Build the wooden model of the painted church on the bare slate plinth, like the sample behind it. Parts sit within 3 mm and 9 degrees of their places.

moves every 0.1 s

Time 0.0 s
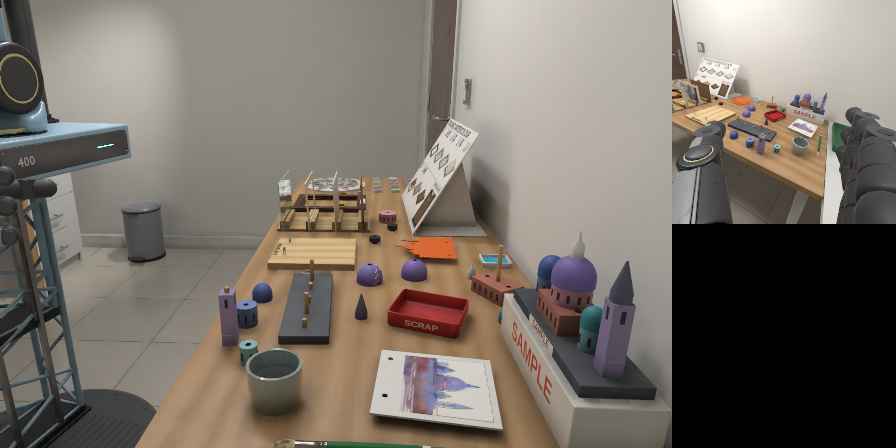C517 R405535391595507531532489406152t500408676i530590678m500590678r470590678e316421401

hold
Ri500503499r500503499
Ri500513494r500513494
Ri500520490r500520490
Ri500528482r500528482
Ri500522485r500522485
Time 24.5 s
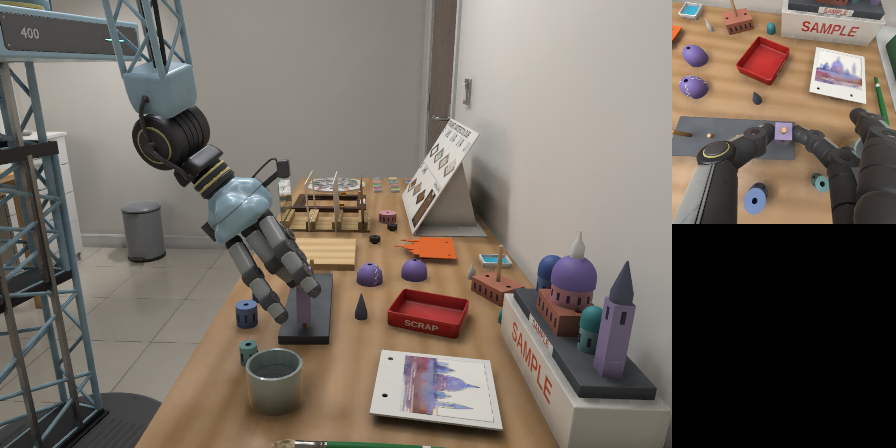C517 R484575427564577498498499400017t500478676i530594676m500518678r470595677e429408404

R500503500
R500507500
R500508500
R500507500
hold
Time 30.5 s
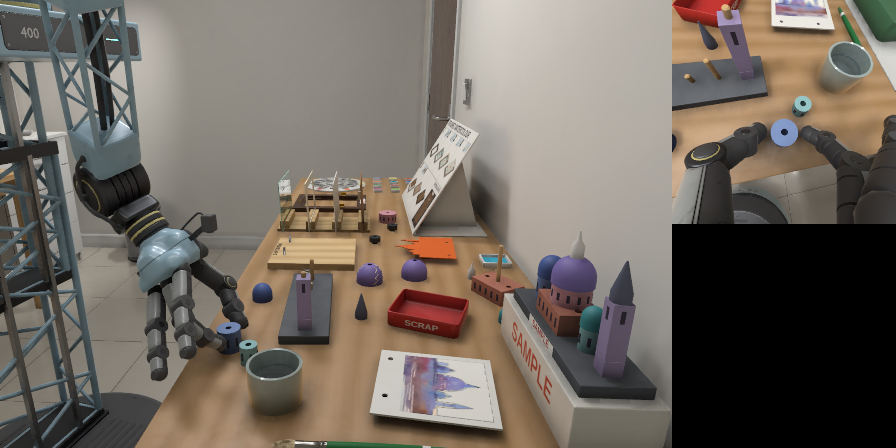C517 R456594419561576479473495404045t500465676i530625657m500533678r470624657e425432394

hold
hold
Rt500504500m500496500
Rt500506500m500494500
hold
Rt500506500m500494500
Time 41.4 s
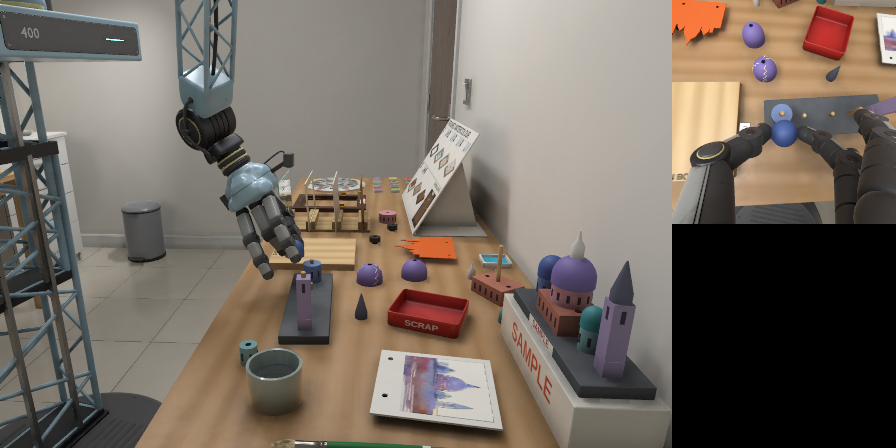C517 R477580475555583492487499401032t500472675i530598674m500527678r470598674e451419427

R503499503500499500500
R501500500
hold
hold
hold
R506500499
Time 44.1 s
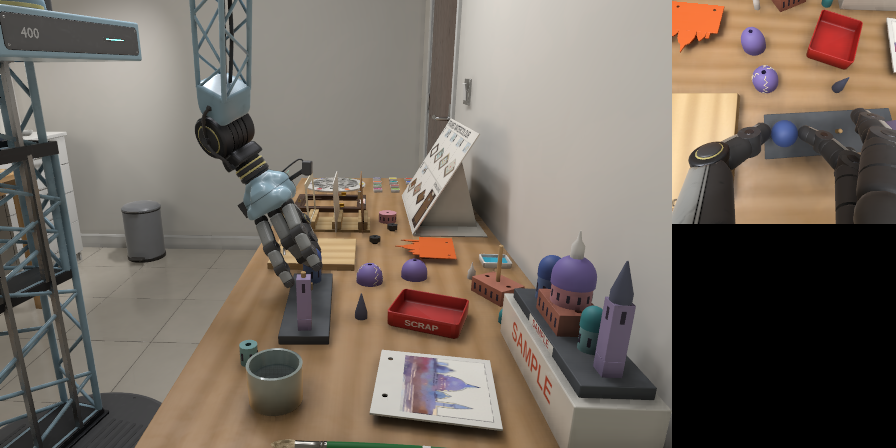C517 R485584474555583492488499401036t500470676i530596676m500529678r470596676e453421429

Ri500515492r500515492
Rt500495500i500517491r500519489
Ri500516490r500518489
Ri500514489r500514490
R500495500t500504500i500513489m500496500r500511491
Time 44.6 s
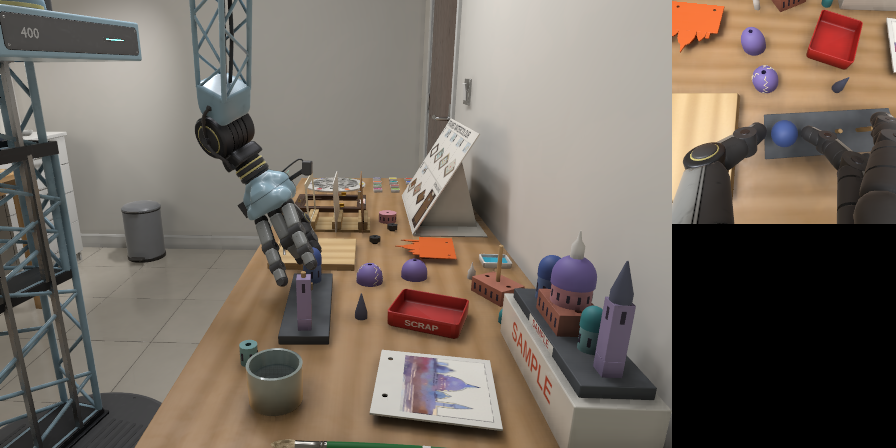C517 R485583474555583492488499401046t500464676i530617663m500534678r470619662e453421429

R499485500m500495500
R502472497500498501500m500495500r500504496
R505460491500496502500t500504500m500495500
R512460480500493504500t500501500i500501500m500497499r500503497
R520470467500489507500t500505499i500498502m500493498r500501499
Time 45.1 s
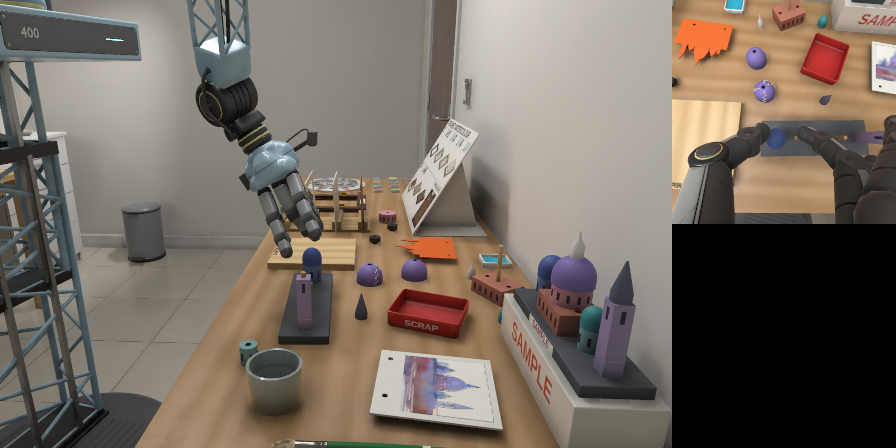C517 R488568469553585496495498400034t500469676i530625656m500527678r470621660e447404430

R527483457499487509500t500502500i500500501m500499500r500504496
R530491452499486509500i500499501m500498500r500504497
R528501455498486509500t500504499i500495504m500494499r500501499
R525513458498487508500t500499500i500501499m500500501r500504496
R521526467498489507500t500500501m500502501
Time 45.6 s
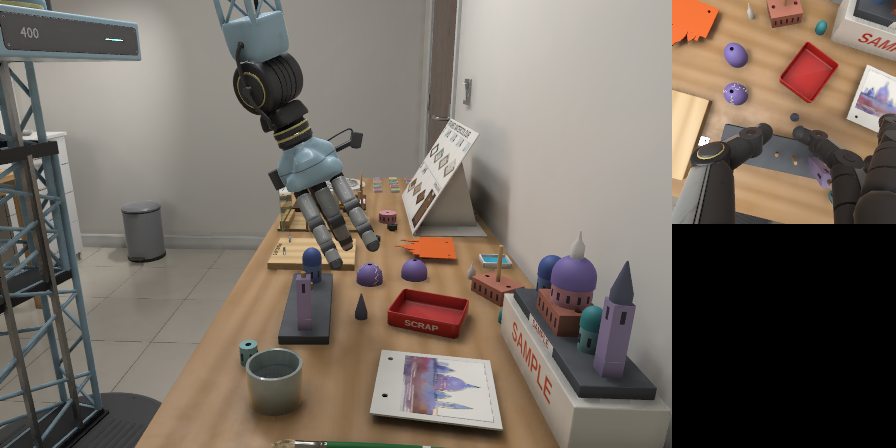C517 R502569447539592504519496402027t500472675i530622659m500523677r470622659e442394428

R514537478498492505500t500499501
R507537489499494503500
R502531496499497502500
R501519499
R500509501499500500500
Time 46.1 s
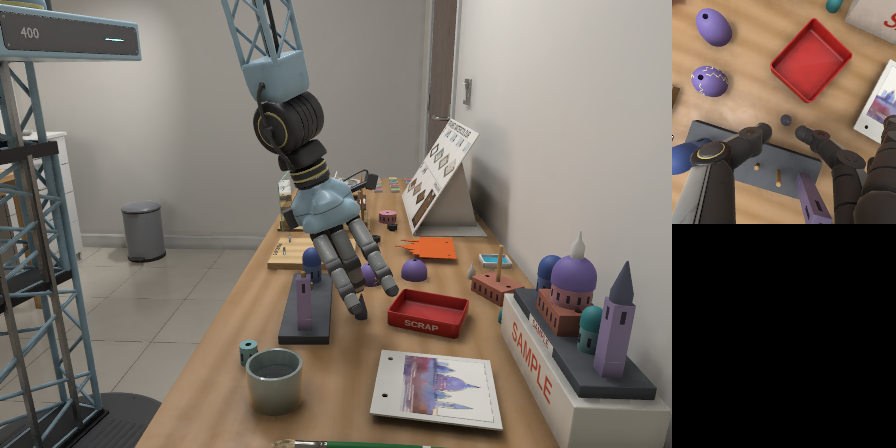C517 R505584443534594506526496404031t500472676i530625657m500526678r470625657e447408426

hold
R499500500
hold
R500501500
R502507499
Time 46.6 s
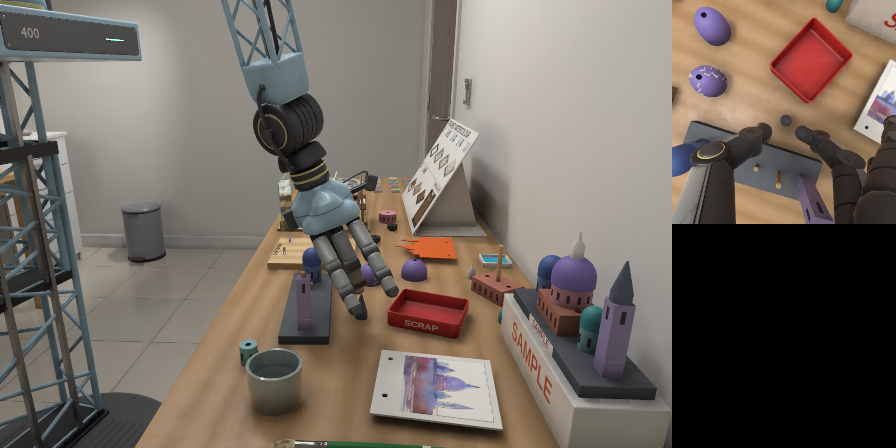C517 R505584443535594505526496404031t500472676i530625657m500526678r470625657e447408427

R504514497
R506521497
R508523497
R506520499
R504514500
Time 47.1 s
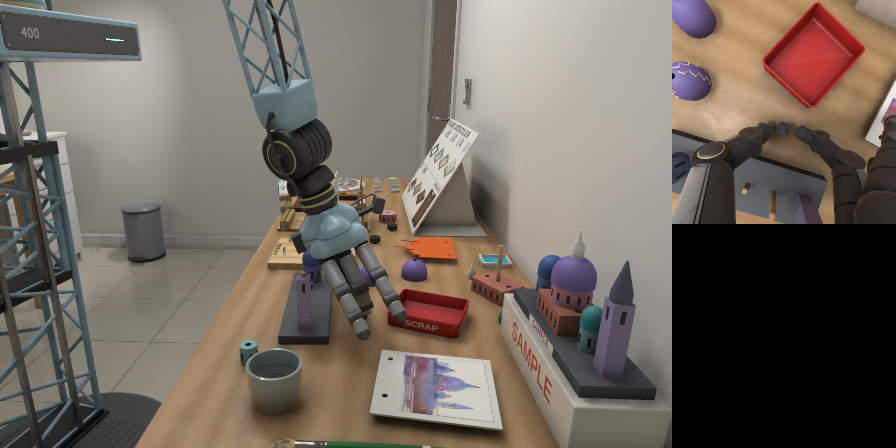C517 R508594442535594505526496404031t500472676i530625657m500526678r470625657e450418426

R502508501
hold
R500500500
hold
hold
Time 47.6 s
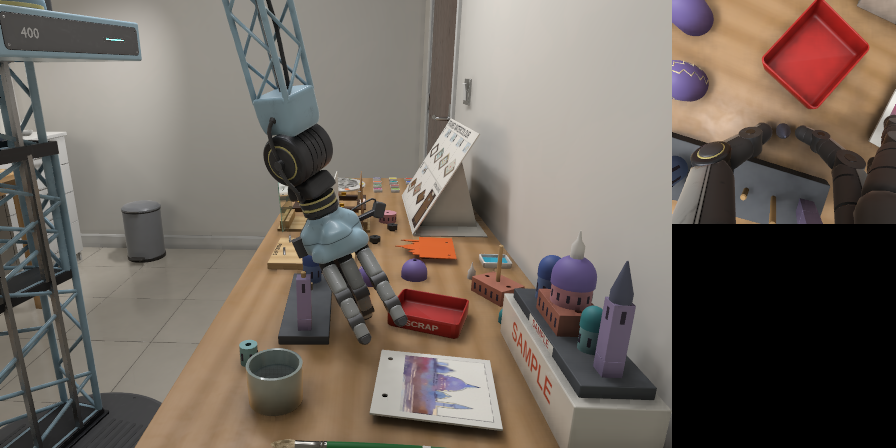C517 R508595442535594505526496404031t500472676i530625657m500526678r470625657e451420426

Rt500504500m500496500
Rt500507500m500493500
Rt500510500m500490500
Rt500505500m500495500
Rt500505500m500495500
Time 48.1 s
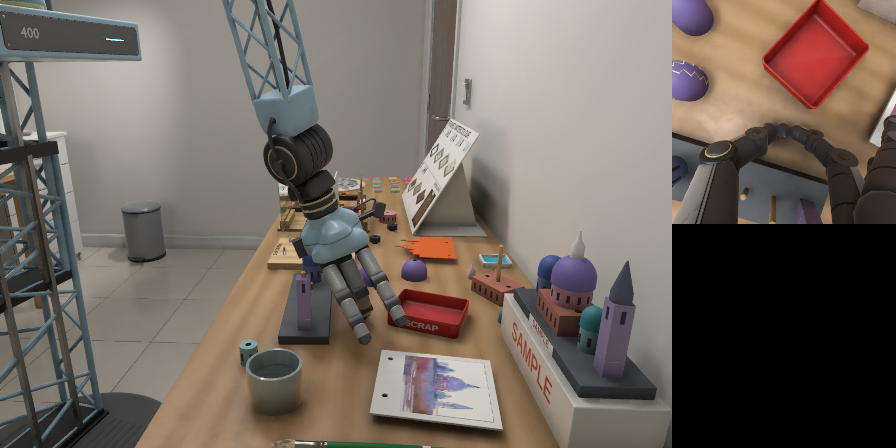C517 R508595442535594505526496404015t500479676i530625657m500518678r470625657e451420426

Rt500502499m500497499
Rt500504498i500495504m500492497r500496504
Rt500505498i500493506m500491496r500493506
R500494500i500493506r500493506
R500484500t500506498i500492506r500492506
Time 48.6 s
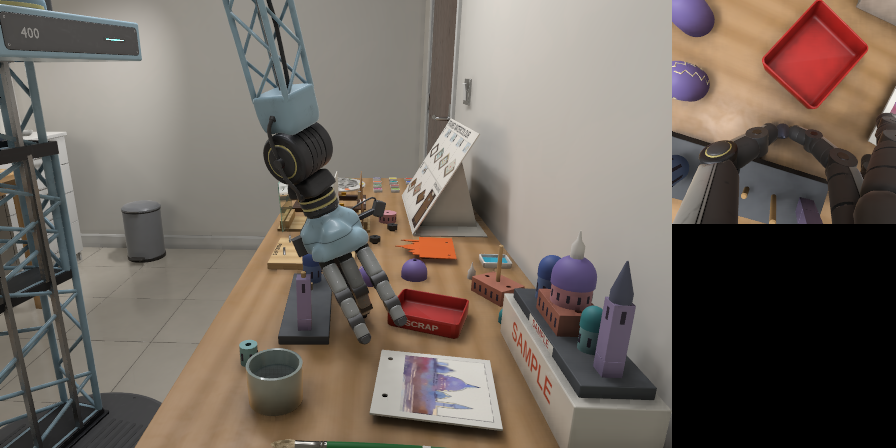C517 R508594442535594505526496404012t500480675i530618662m500516677r470618662e451419426

R499470499500502500500i500492506r500492506
R496457498500503500500i500492506r500492506
R489451495500506500500i500492505r500492505
R479453490500510500500i500492505r500492505
R468461485501514500500i500492505r500492505
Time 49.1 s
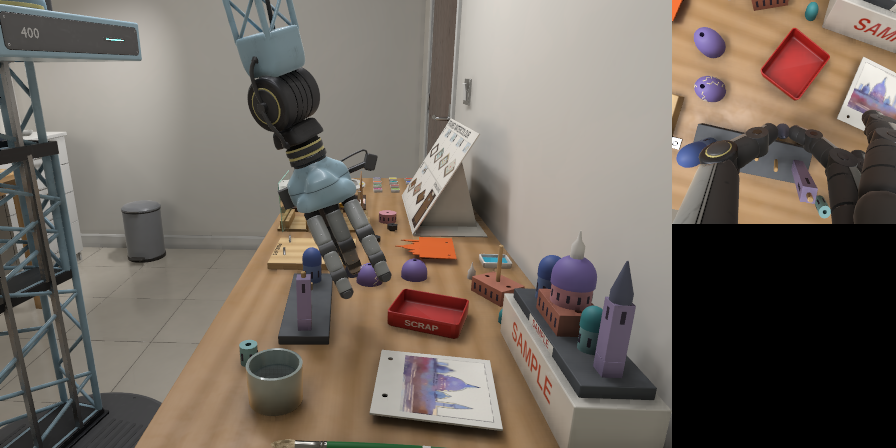C517 R502573439536593501515495401012t500480675i530606671m500516677r470606670e445399429

R461469481501516500500i500492505r500492505
R456477478500518501500e479470496
R455481477500518501500e481475496
R463490482500516501500
R476503488500511500500
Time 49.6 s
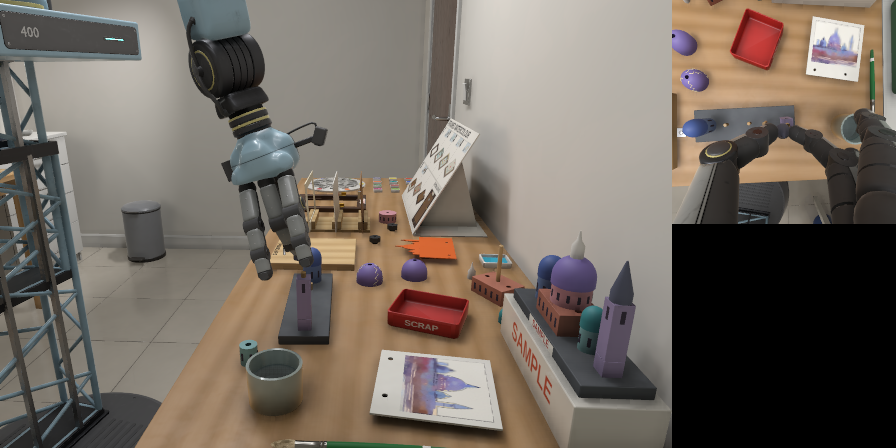C517 R482563429534594491486496401012t500480675i530599675m500516677r470600675e434385425

R488511494500506500500
hold
R499502500
R500500501
hold
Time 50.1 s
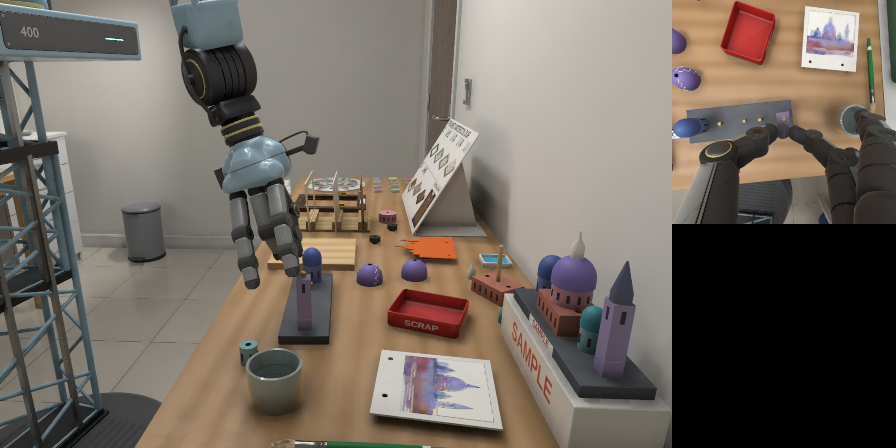C517 R480565428534593490483496402012t500480675i530599675m500516677r470600675e434387423

hold
hold
R503500499
R507500498
R510501498
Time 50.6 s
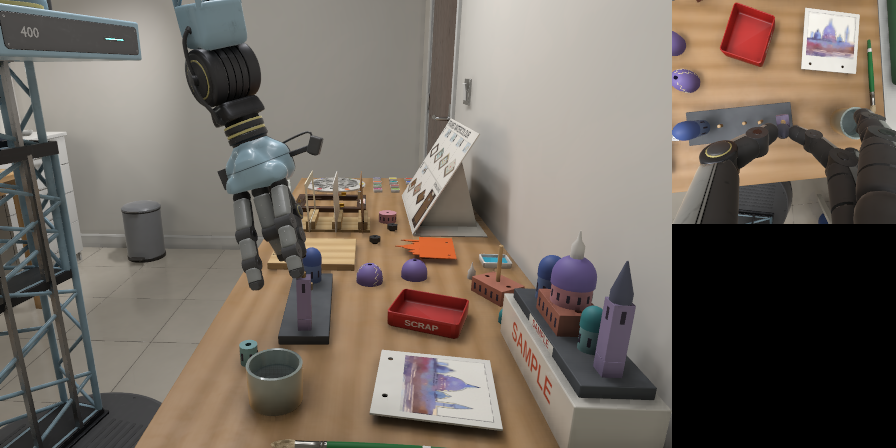C517 R482566427534593490483496402012t500480675i530599675m500516677r470600675e434388423

R509500498
R506500498500500501500
R503501499
R502502500
R501504500
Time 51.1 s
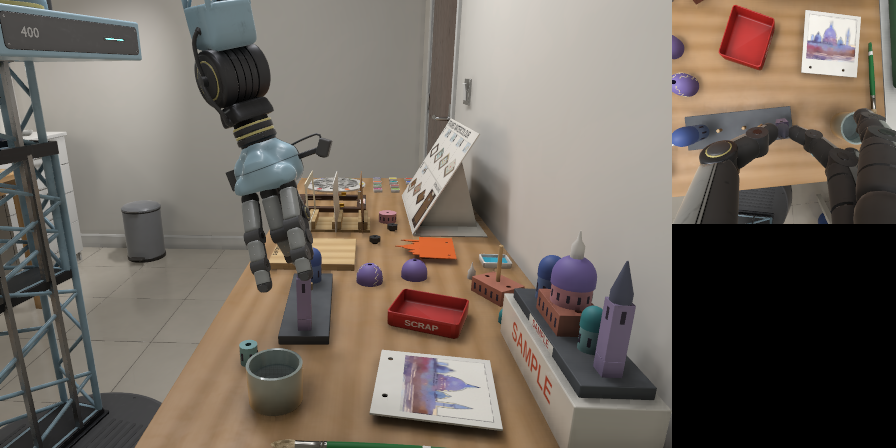C517 R485566427533594490483496402012t500480675i530599675m500516677r470600675e436388425

R500505499
R500507500
R500507500
R500507500
hold
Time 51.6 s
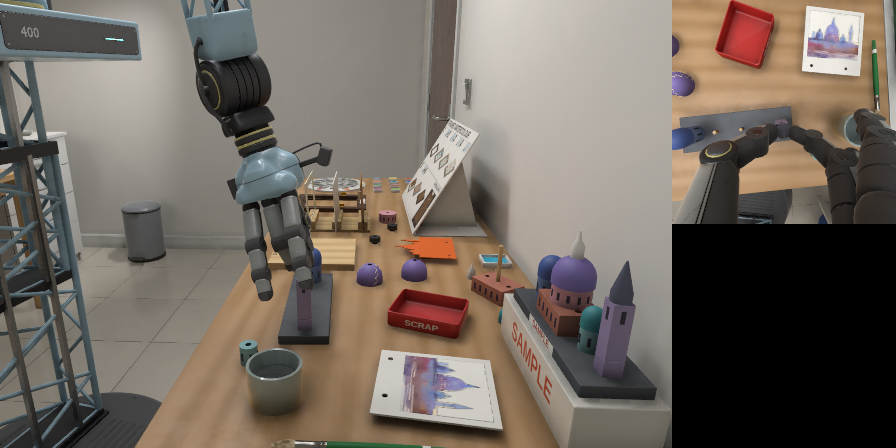C517 R485570427533594490483496402012t500481675i530599675m500516677r470600675e437391424

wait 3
Rt500504499m500494499
Rt500501500m500498500
R500500500t500499500m500501500
hold
Rt500499500
Rt500499500m500501500
Rt500497500m500503500
Rt500493500i500508495m500507500r500508495
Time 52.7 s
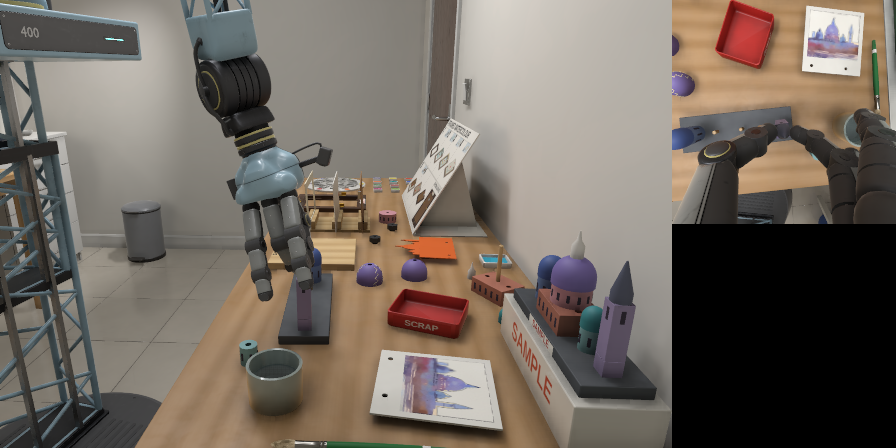C517 R485570427533594490483496402017t500479676i530599675m500518678r470600675e437391424

Ri500515491r500514491
Rt500496500i500516490r500519487
R496498501i500514490r500515489
R489493502t500497500m500504500r500512491
R479491500500501498500t500497500i500505496r500507494
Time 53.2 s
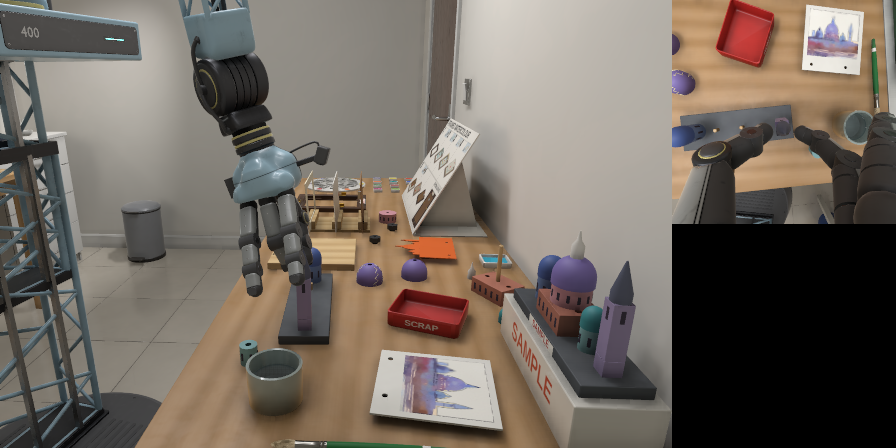C517 R483569427533594490483496402029t500473676i530617664m500525678r470620661e436390424

R469496494499502494500i500505496
R464507485498504490500i500505496r500501499e469519453
R467522476497506486500i500505495r500505496e468541443
R472532473496507483500i500504496r500505496
R473535472495508483500i500504496
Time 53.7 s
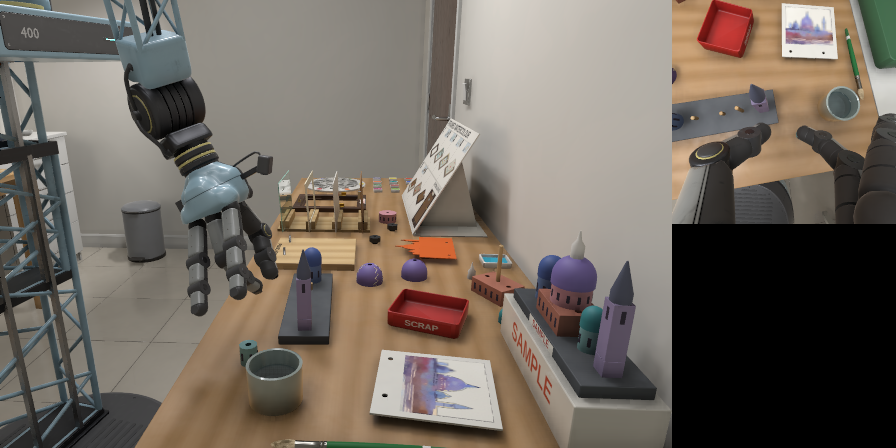C517 R468574419548586483475495403034t500470676i530621661m500528678r470625657e423402401

R476530475496507485500
R483523482496505488500
R490515489497503492500
R495507495
R498502498i500505496
